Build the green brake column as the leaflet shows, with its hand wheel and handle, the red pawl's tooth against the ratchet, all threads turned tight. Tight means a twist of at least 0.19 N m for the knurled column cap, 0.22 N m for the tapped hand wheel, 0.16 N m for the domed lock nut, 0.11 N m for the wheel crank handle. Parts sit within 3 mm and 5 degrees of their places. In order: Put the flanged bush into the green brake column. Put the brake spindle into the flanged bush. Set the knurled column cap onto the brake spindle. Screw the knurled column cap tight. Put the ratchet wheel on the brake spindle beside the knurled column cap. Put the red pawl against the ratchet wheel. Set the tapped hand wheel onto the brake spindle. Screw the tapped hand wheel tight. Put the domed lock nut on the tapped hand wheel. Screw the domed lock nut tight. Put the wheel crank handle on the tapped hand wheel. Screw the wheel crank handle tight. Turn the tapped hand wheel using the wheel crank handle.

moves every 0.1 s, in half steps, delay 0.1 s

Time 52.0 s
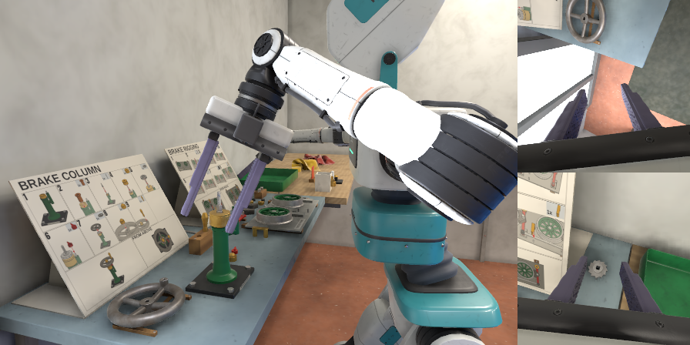C510 R473579659426567510514501599057e580527602 L474542380459591489591542506060e541514333

R470524501
R477520502
R483516503
R490508502
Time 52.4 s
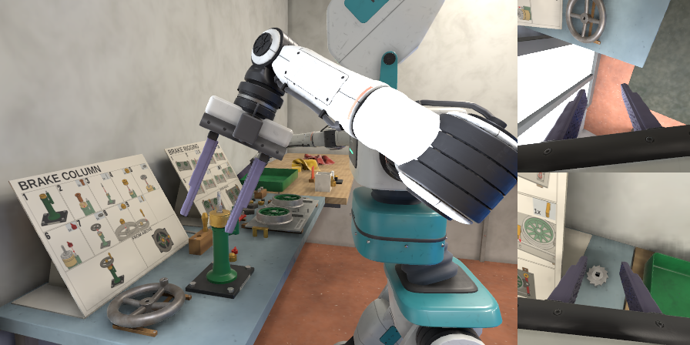C510 R467584659426567510514501599057e571530600 L474542380459591489591541506060e541514333

hold
R500500500
hold
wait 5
R496520494 L498500499
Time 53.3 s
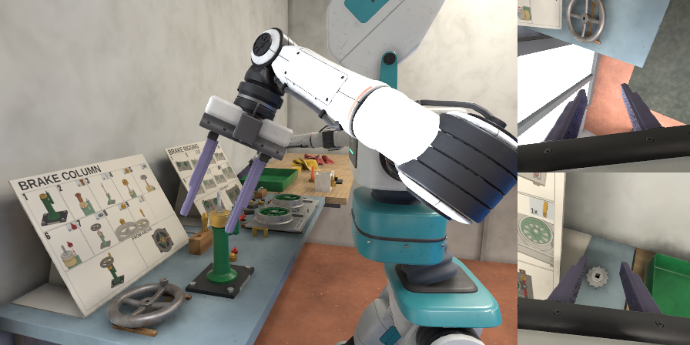C510 R466585659426567510514501599057e569530600 L474542380459591489591541506060e541514333

R494538490
R494544490
R497542496
R499534497
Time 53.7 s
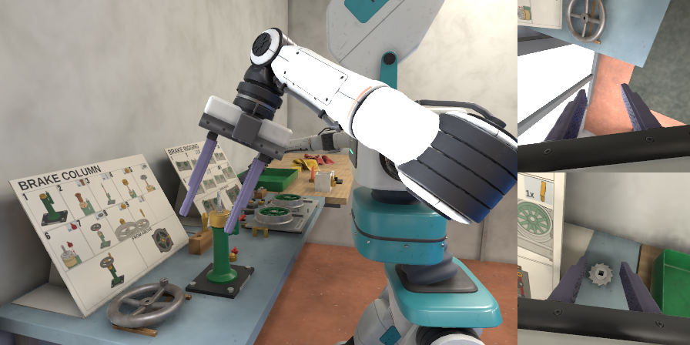C510 R466591658426567510514501599057e568533599 L474542380459591489591541506060e541514333

R498524499500500500460
R499512502500500500460
R500506500500498500460
R501502498500500500460
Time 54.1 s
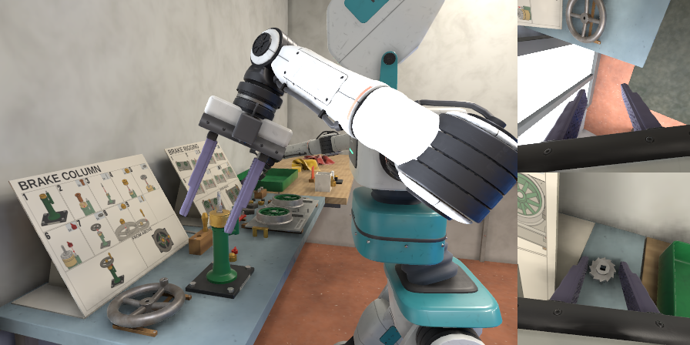C510 R465597658426567510514501599046e566536598 L474542380459591489591541506060e541514333

R500502500500500500490
R500502500500500500490
R500502500500500500490
hold
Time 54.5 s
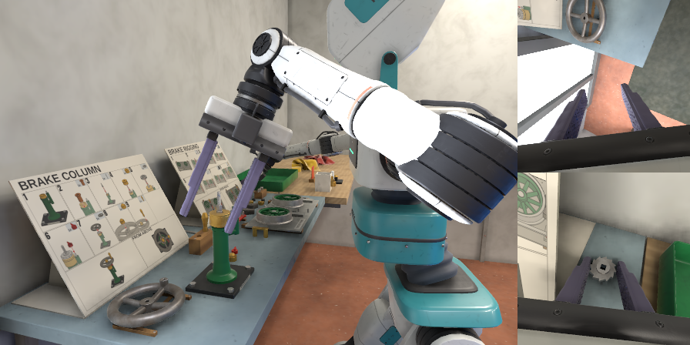C510 R465597658426567510514501599045e566536598 L474542380459591489591541506060e541514333

hold
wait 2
R514482498
R531458496
R547432492
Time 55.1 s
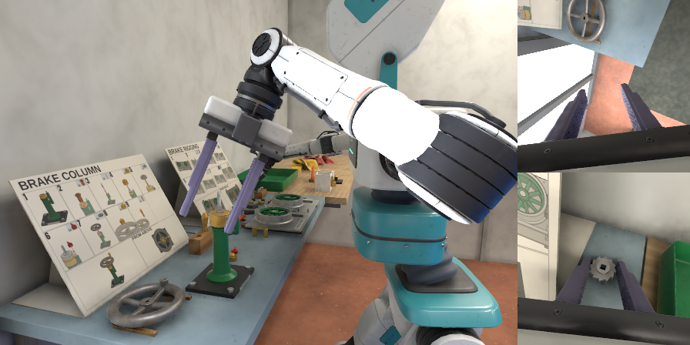C510 R466596657426567510514500599045e569535599 L474542380460591489591541506060e541514333

R553422484
R546422458
R532424429
R518432406
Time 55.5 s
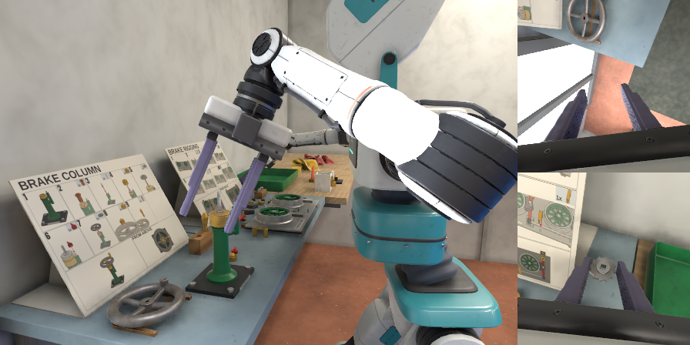C510 R477580653426567511514500599045e587526602 L474542380459591489591541506060e541514333

R508440394
R502448389
R499452387
R496456384
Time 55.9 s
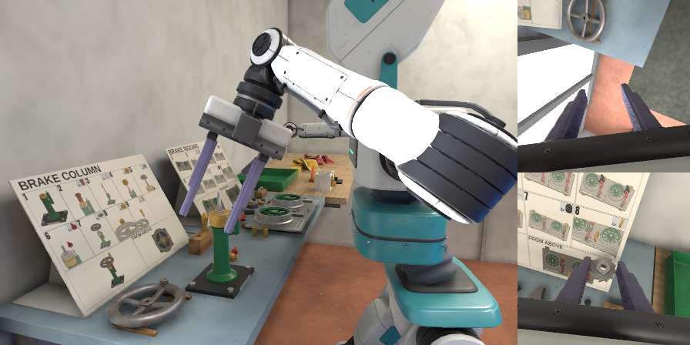C510 R480567631426567511514500599045e601521601 L474542380460591489591541506060e541514333

R494458383
R492460382
R492462382
R492466382500496500500
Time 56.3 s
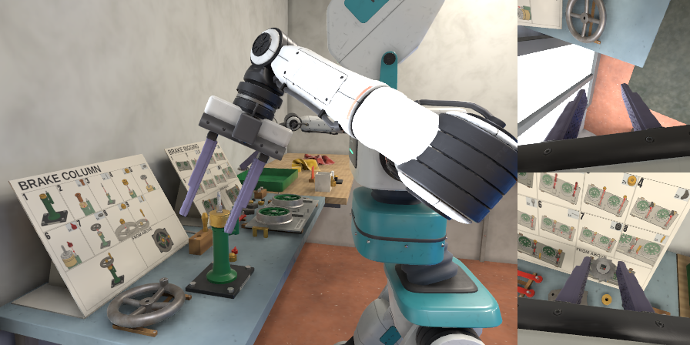C510 R479558605426567511514500599045e603520600 L474542380459591489591541506060e541514333

R490468381500492500500
R489470380498488499500
R490472378498482499500
R489472376500478500500e438502503 Le502500501
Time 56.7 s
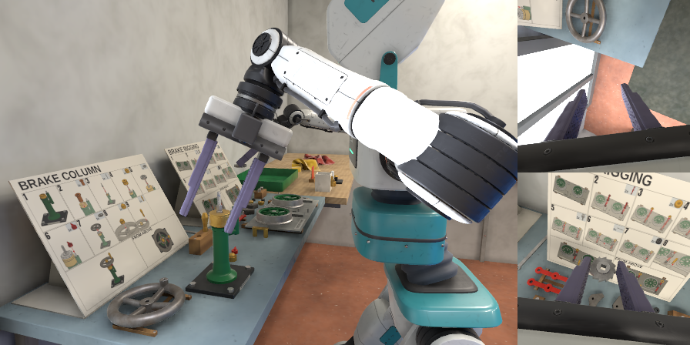C510 R477550579426567507509500600045e595522602 L474542380459591489591541506060e541514333

R489474376500474500500
R490474374500472500500
R490478374498470499500
R490478374497468501500e422494485
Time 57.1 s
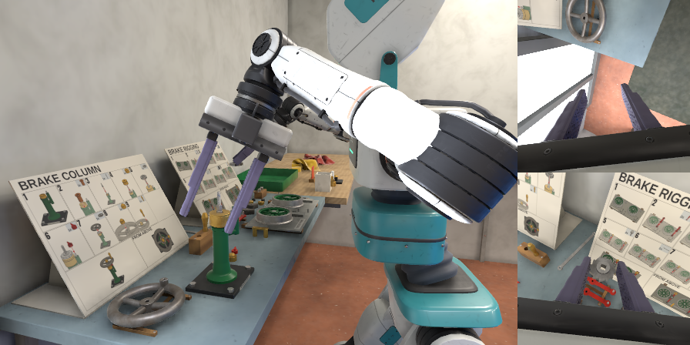C510 R475545551426567493491500600045e579522602 L474542380460591489591541506060e541514333

R491480375499468502500e422490481
R492480373499466502500e417490474
R491484372498466499500e413492468
R491484372500466500500e412490460
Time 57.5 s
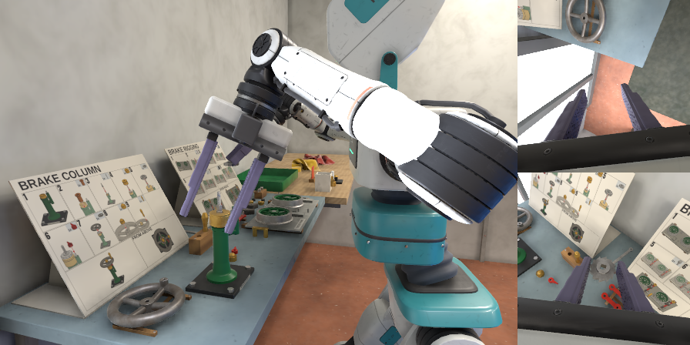C510 R472540523430567475467500594045e560520598 L474542380460591489591541506060e541514333

R492486373499466502500
R494488374499468502500
R494490374500468500500
R494492374500468500500
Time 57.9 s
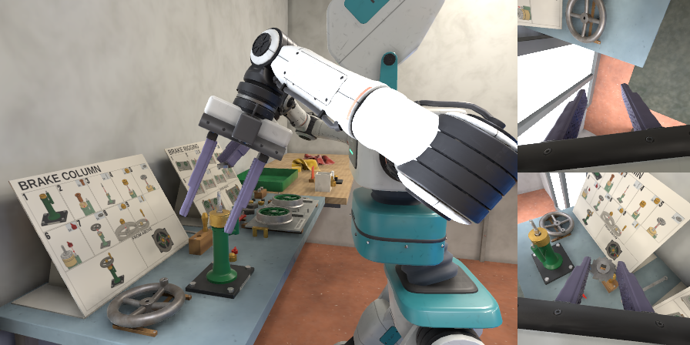C510 R471537495439567459444500583045e541518587 L474542380459591489591541506060e540514333

R493494376497470501500e435492434
R495498377497474501500
R497502377499476502500
R496504384499478502500
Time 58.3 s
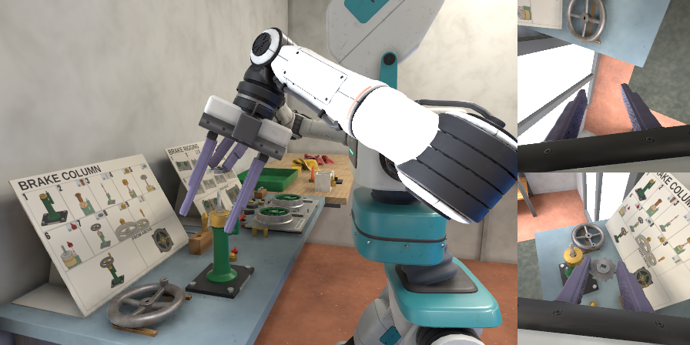C510 R469536467450568446427500568045e525516571 L474542380459591489591541506060e541514333

R496508397497482501500
R498510420497488501500
R497508443499494502500
R499504470499496502500
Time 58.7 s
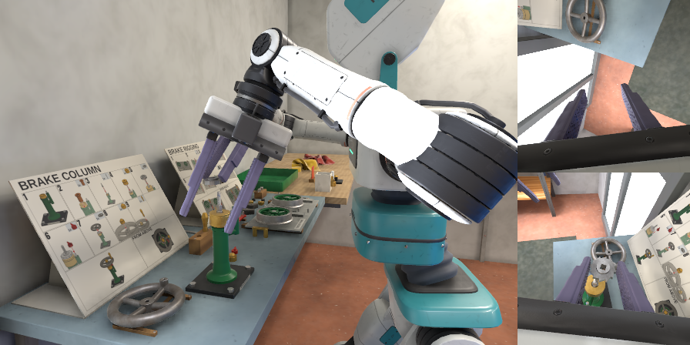C510 R469538444458567439418500557045e515516554 L474542380459591489591541506060e541514333

R499500493
hold
hold
R509502513500496500500 L500500500
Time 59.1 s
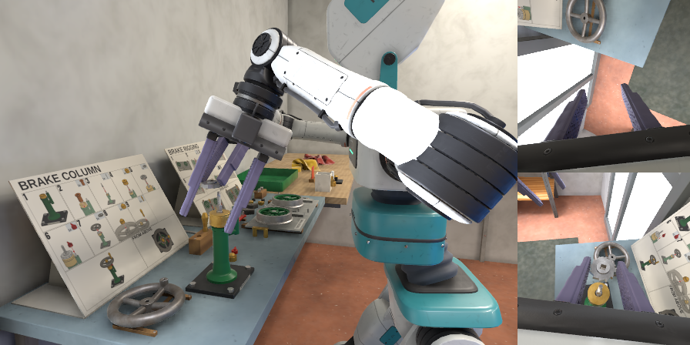C510 R468539440459567438417500556045e514517551 L474542380459591489591541506060e541514333

R516504526500494500500
R513510527500492500500
R511518519500492500500
R506520510
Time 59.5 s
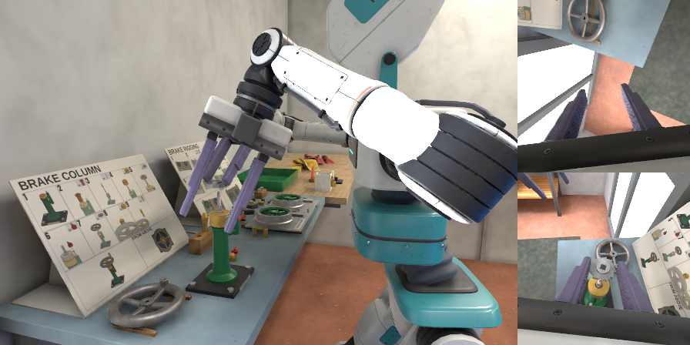C510 R471540444461567436415500552045e516519556 L474542380459591489591541506060e541514333

R503520504
R500522500
R500526500
R500528500
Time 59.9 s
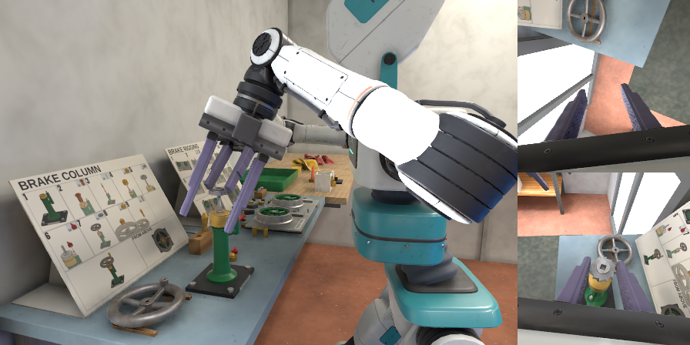C510 R472545445462567436414500551045e517522558 L474542380459591489591541506060e541514333

R500526500
R500524500
R500520500
R500518500
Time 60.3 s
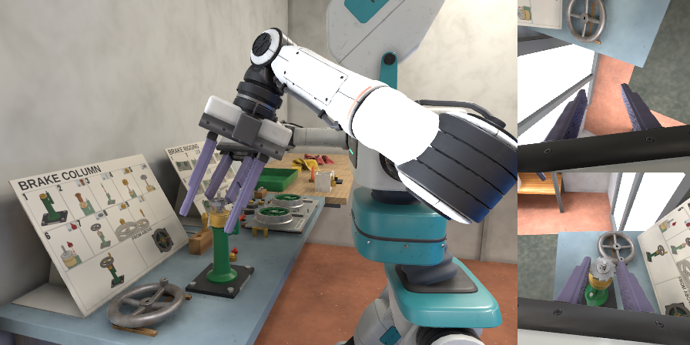C510 R471551445462567436414500551045e517525558 L474542380459591489591541506060e541514333

R500518500
hold
hold
R500502500501500498510
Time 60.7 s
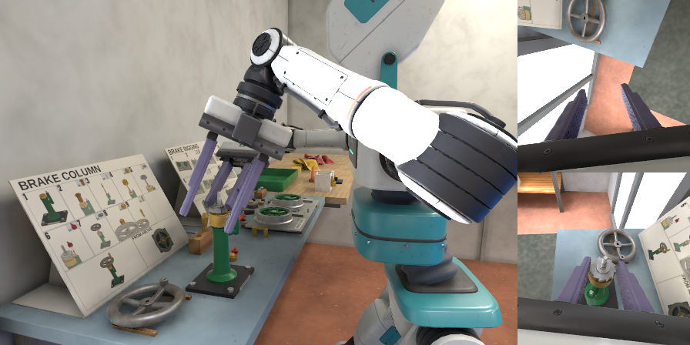C510 R471554445462566436414500551045e517527559 L474542380459591489591541506060e541514333

hold
hold
hold
R500496500
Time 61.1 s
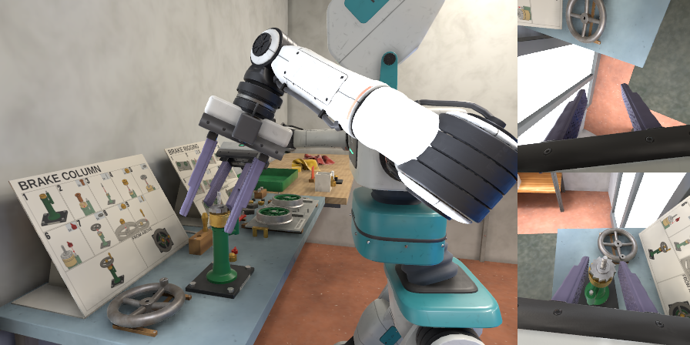C510 R471554445463567436414500551055e517527559 L474542380459591489591541506060e541514333

R500476500
R500454500
R500444500
R501446503
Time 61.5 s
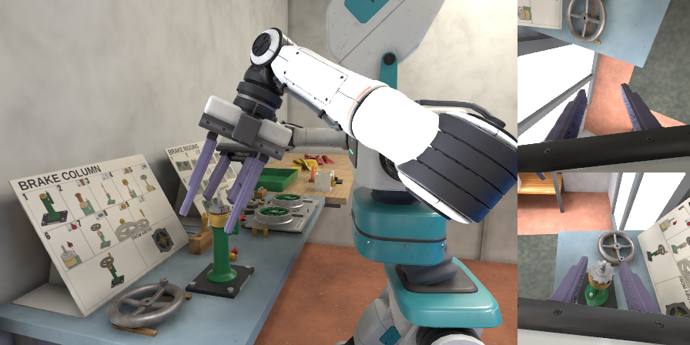C510 R472549445463567436414500551055e517525558 L474542380459591489591541506060e541514333

R503468521507498499500
R504496545514494498490e512474521
R507530571527488496500e515480528
R510558590539482493481
